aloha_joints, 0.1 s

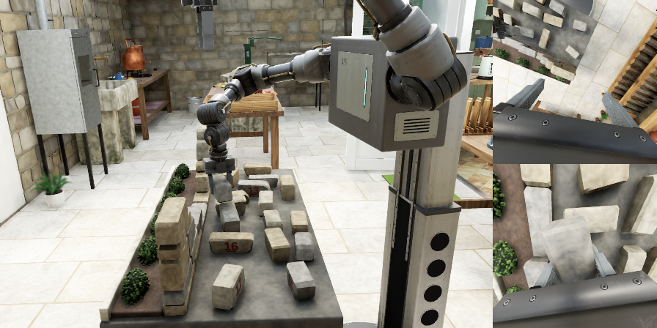R joints 76 47 -102 98 -69 -12 42, 478 -348 132, -1 0 -100, -99 -12 1, 56. L joints 146 -5 -143 61 -85 74 130, 544 139 671, 0 0 -100, 0 100 0, 110. Torso joints 814. Base. Camera 629 1060 702, -17 -93 -32, -98 19 -3
[2.552, -0.088, -2.497, 1.064, -1.477, 1.290, 2.263, 1.00, 1.323, 0.815, -1.776, 1.702, -1.212, -0.213, 0.741, 0.51, 0.814, 0.000, 0.000, 0.000]

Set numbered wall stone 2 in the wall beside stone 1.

[2.550, -0.079, -2.486, 1.071, -1.481, 1.278, 2.265, 1.00, 1.326, 0.809, -1.753, 1.508, -1.202, -0.144, 0.748, 0.40, 0.815, 0.000, 0.000, 0.000]
